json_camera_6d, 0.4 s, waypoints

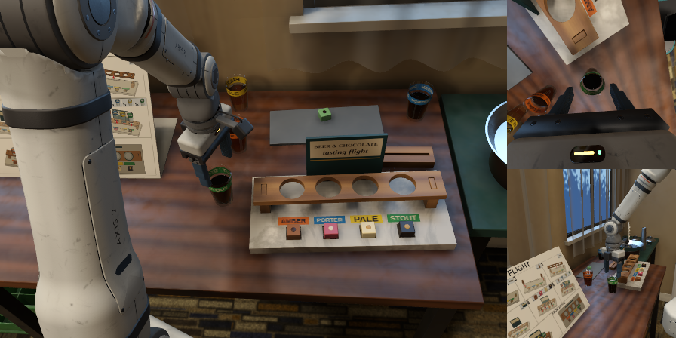R -73 -6 893, 11 63 77, -47 71 -52, 70. Base. Camera 789, -10 -63 -77
{"arm": {"position": [-0.073, -0.006, 0.893], "rotation": [0.876, 0.307, -0.373, -0.471, 0.714, -0.518], "gripper": 0.070}, "base": [0.000, 0.000, 0.000]}

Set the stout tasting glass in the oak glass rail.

{"arm": {"position": [-0.072, 0.000, 0.901], "rotation": [0.876, 0.308, -0.370, -0.470, 0.714, -0.518], "gripper": 0.070}, "base": [0.000, 0.000, 0.000]}
